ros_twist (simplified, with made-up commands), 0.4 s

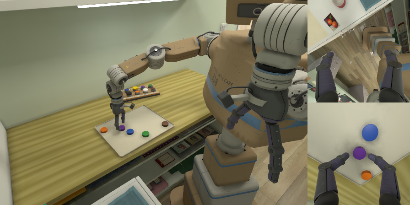R 519 -229 35, 0 0 -100, 35 94 0, 48, tips 0 -33 146, 0 32 147. L 224 343 369, 0 0 -100, 0 -100 0, 126, tips 0 75 146, 0 -74 147. Base. Camera 465 595 661, -13 -84 -52, -98 17 -3

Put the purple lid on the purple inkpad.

right_twist: {linear: {x: 0.001, y: 0.002, z: -0.032}, angular: {x: 0.00, y: 0.00, z: 0.00}}
right_gripper: {position: 0.021}
right_thumb: {thumb_x: 0.000, thumb_y: 0.016, thumb_z: 0.000}
right_index: {index_x: 0.000, index_y: -0.016, index_z: 0.000}
left_twist: {linear: {x: -0.001, y: 0.001, z: 0.000}, angular: {x: 0.00, y: 0.00, z: 0.00}}
left_gripper: {position: 0.126}
left_thumb: {thumb_x: 0.000, thumb_y: 0.000, thumb_z: 0.000}
left_index: {index_x: 0.000, index_y: 0.000, index_z: 0.000}
cmd_vel: {linear: {x: 0.000, y: 0.000}, angular: {z: 0.000}}
